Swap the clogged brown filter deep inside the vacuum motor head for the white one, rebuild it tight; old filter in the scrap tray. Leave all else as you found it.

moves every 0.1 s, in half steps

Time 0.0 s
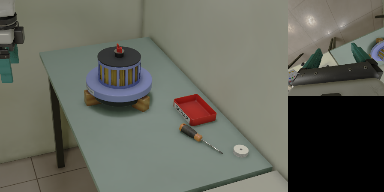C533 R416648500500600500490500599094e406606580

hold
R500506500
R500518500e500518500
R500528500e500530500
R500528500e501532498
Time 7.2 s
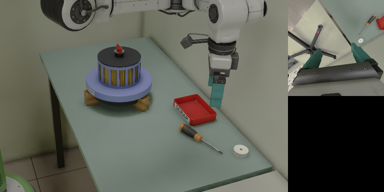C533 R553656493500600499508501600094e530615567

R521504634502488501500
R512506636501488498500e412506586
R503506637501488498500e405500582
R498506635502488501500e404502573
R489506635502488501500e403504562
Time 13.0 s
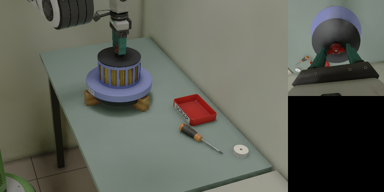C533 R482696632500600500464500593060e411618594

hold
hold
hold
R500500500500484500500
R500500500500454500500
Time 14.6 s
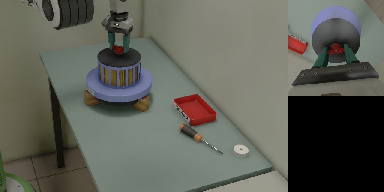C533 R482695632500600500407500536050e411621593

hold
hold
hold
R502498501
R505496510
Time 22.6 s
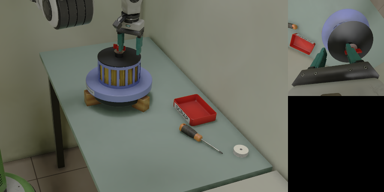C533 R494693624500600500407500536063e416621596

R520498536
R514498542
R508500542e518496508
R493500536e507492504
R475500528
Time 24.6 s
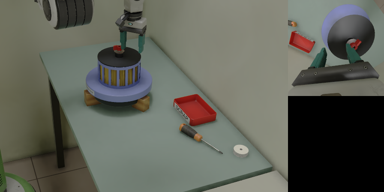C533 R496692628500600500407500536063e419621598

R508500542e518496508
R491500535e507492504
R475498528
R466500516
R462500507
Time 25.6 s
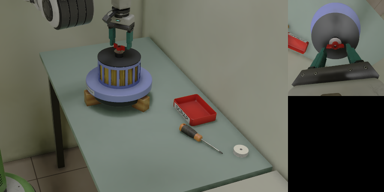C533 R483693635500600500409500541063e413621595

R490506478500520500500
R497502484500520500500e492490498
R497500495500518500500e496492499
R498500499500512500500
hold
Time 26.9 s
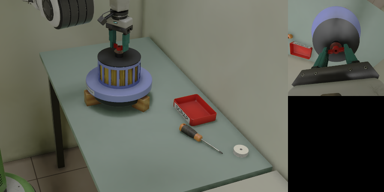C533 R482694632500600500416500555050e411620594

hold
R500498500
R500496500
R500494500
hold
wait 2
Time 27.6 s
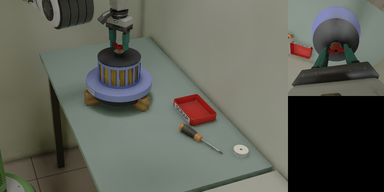C533 R482693632500600500416500555050e411620594

R501482496500502500500
R505466489500506500500
R520468464500520500500
R537480436500536500500
R547498416499548502500e514494509
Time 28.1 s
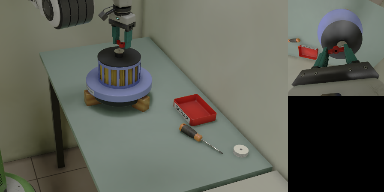C533 R486687625500600501425500566050e410617594

R551516409499554502500e523498513
R552528407498554499500
R552534407498552499500
R551536409498552499500
R551542411500552500500
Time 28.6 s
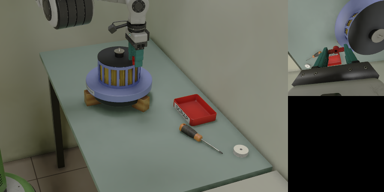C533 R500695600500600500466500594050e419620598

R548546412500550500500e558526516
R548550414500550500500e562528515
R547552416500550500500e567532513
R547556416498548499500e575536509
R544558419500546500500
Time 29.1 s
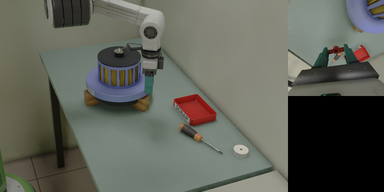C533 R513708577499600500512500599050e437629601

R543562421501544498500
R542568425501544498500
R539572428500542500500
R537578434500538500500
R533584441498534499500
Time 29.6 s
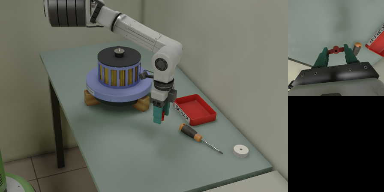C533 R524728557500600501550500587050e459641599

R526590451498528499500
R520590464500520500500
R510574480501510498500
R502552494
R498526499500500500500
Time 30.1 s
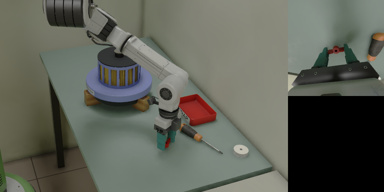C533 R528748549500600500563500578050e467653592

hold
R502500501
hold
R500500500
R500502500
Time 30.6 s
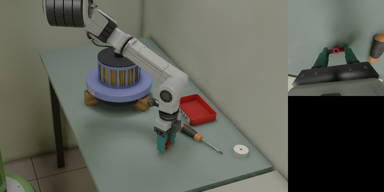C533 R528750549500600500563500578050e468653591

R500506500
R500508500
R500508500
R500508500
R498508499
R500500500
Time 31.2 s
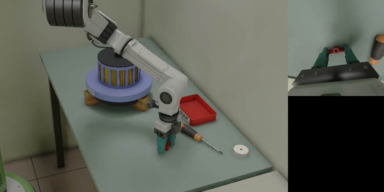C533 R528751549500600500563500578050e468654591

hold
hold
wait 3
R498500499500500500510
hold
hold
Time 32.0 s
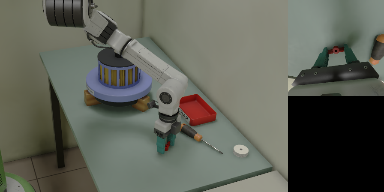C533 R528751549500600500563500578051e468654591

hold
hold
hold
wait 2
R500480500
R499458502
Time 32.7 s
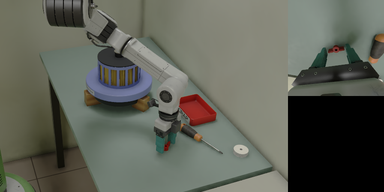C533 R528748549500600500563500578060e468653591

R494434513
R486416525
R477412541
R471416554
R466422563
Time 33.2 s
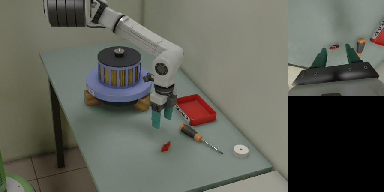C533 R523727559500600500563500578060e459640599

R462428568
R461432572
R458434573
R458438575
R457440577
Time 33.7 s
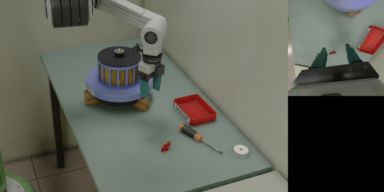C533 R512709579500600500563500578060e441622604

R457442579
R456444581
R454448580e441450488
R453450582e448452486
R455452582e450458485
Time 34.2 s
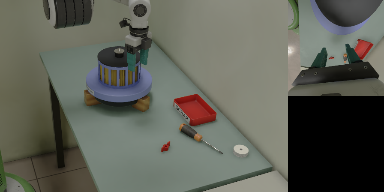C533 R500694601500600500563500578060e424608601

R455454584
R452458586
R450462587
R450470587
R453480584
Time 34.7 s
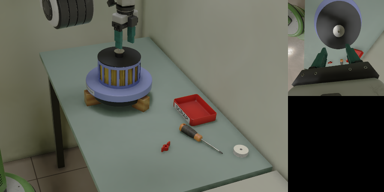C533 R487684624500600500563500578060e413602597

R463504566e489500495
R476526545
R488534524
R496532507
R500520500
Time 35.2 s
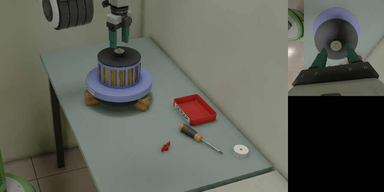C533 R482691632500600500563500578060e413606596

hold
hold
hold
hold
R500516500500500500494
R500532500
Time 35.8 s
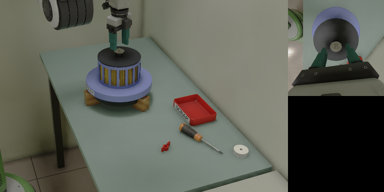C533 R482693632500600500563500578060e413607596

R500534500
R500524500
R500512500
hold
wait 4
R500498500e498498499
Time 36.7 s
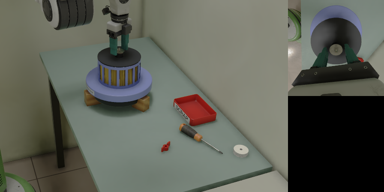C533 R482697632500600500563500578054e414611597

Re496504499
Re494508498
Re496512499
R500498500e496512499
R500500500e498510499
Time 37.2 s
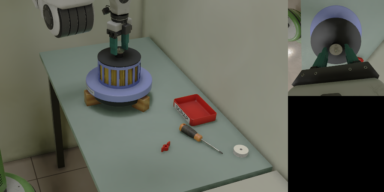C533 R482697632500600500563500578054e413613596

hold
hold
hold
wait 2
R500500500500500500476
hold
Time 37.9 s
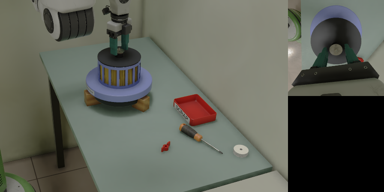C533 R482697632500600500563500578054e413613596

hold
hold
hold
hold
R500498500
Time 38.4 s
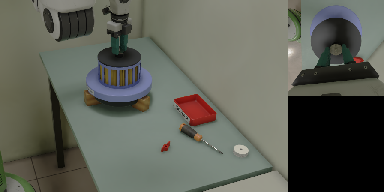C533 R482697632500600500563500578038e413613596

R500484500
R498466499
R487458507
R471460518
R448466534
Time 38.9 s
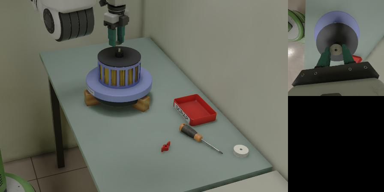C533 R478689635500600500563500578038e410609595

R427476546e465488479
R416494555e467498479
R413512557e474508483
R417534552
R424550548
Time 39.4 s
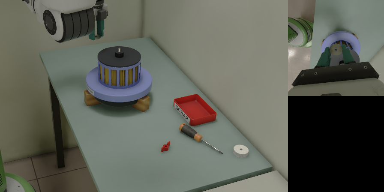C533 R456691649500600499563500578038e403611590

R434568542
R442580538
R453590531e510554501
R463594524e516554503
R471598520e520560502
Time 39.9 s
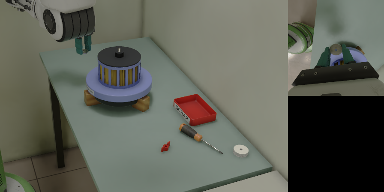C533 R443714658500600499563501578038e404625591

R476602516e527566502
R484604512e532566499
R489604507e539570502
R494604505e544568499
R497596503e548562500
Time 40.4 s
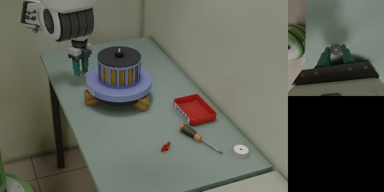C533 R439742660500600499563501578038e414644591

R497576501e542548499
R500550500
R502524501
R502508501
hold
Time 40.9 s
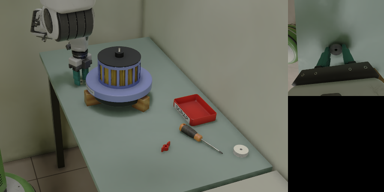C533 R439752661500600500563500578038e422652591

hold
hold
R500502500
R500506500
R500508500
R500508500
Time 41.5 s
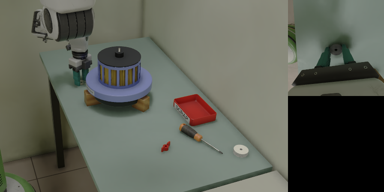C533 R439752661500600500563500578038e422653591

R500500500
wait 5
R501500498500500500513
hold
hold
hold
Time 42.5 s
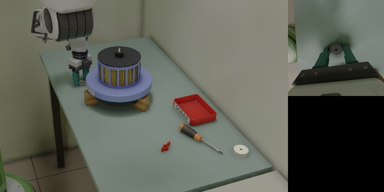C533 R439752660500600500563500578051e422653591

hold
hold
R500482500
R500458500
R500430500
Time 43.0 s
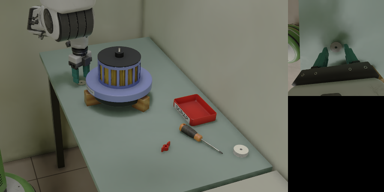C533 R439746660500600500563500578051e419650591

R503412497
R508402496e454436500
R511398493e458430500
R516398490e463428497
R519398487499500497500e468434496
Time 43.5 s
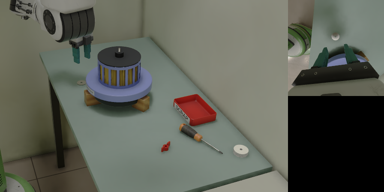C533 R442720659500600501563500578051e407633591

R526402483e477438499
R532404479
R544408474
R550416467
R561428460e499448504
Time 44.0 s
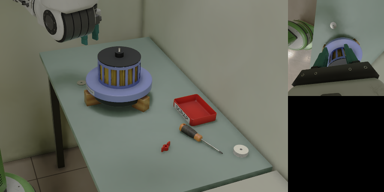C533 R452695651500600500563499578051e402617590

R569440454
R578454451
R581472448
R584492445e528484517
R584508447
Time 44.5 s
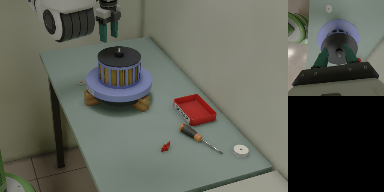C533 R474687637500600500563499578051e406609592

R566524458
R545536470
R523548486
R508554496
R500544500
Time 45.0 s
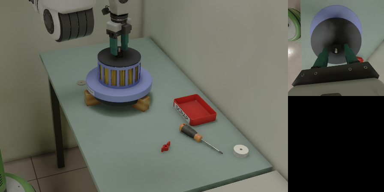C533 R482699632500600500563500578051e412615596

R498530499
R500514500e502504501
R500504500e502496501
hold
hold
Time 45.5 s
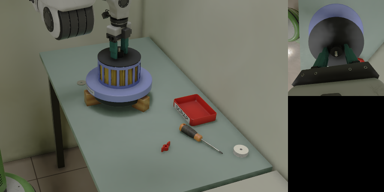C533 R482701632501600500563500578051e413616596

R498500499500500500474
hold
hold
hold
hold
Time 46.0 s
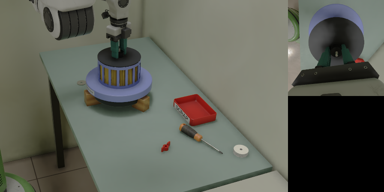C533 R482701632501600500563499578034e412617596

hold
hold
hold
hold
R500500500500500500490
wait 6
R500482500
R500462500
R501440498
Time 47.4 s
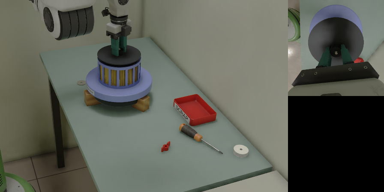C533 R482698632501600500563500578033e412615596

R500432492
R503436470e488452492
R508450442
R511472418
R513496404
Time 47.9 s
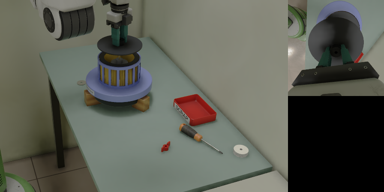C533 R483684621501600501563499578033e408605593

R515514398e495498496
R515528400e506504502
R513540404
R512548407
R513556412
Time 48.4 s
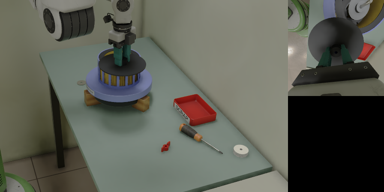C533 R487692595501600501563499578033e408608594

R513564418
R511572424
R509578432
R508584440
R508588448
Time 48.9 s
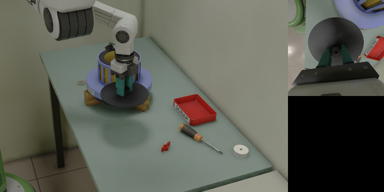C533 R490713575501600500563499578033e415624597

R507594456
R505598464
R502600473
R502598482
R502586488
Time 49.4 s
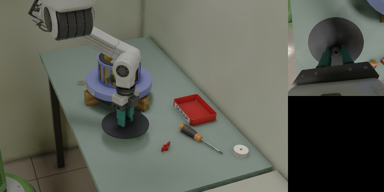C533 R491739566501600500563500578033e422644594

R500568494
R500546500
R500526500
R500510500
hold
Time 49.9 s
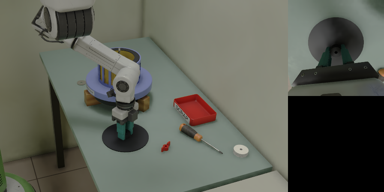C533 R491751565501600500563500578033e424651592

hold
R500500500499500502510
hold
hold
R500500500500500500500
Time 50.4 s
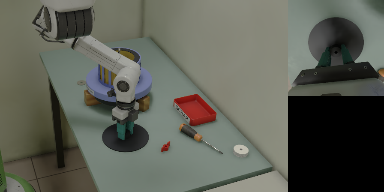C533 R491751565500600500563500578039e424651592

hold
hold
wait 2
R500482500
R499462502
R500436506500496500500
